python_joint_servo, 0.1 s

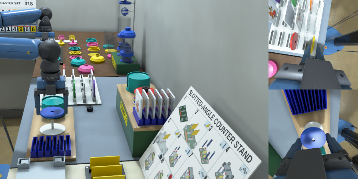R joints 24 1 92 0 -93 65, 411 -363 84, 0 0 -100, -100 -1 0, 87. L joints 18 -9 104 30 -103 -103, 365 196 123, 1 -50 -86, -100 -1 0, 22. Torso joints 833. Base. Camera 463 -1539 630, 19 91 -37, 98 -19 5
right.servo_j([0.420, 0.019, 1.607, 0.004, -1.627, 1.142])
right.gripper.move(0.087)
left.servo_j([0.316, -0.159, 1.816, 0.515, -1.798, -1.798])
left.gripper.move(0.022)
torso.move(0.833)
base.move(0.000, 0.000, 0.000)

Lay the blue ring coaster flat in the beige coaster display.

right.servo_j([0.419, 0.016, 1.604, 0.002, -1.618, 1.142])
right.gripper.move(0.077)
left.servo_j([0.314, -0.160, 1.797, 0.506, -1.778, -1.809])
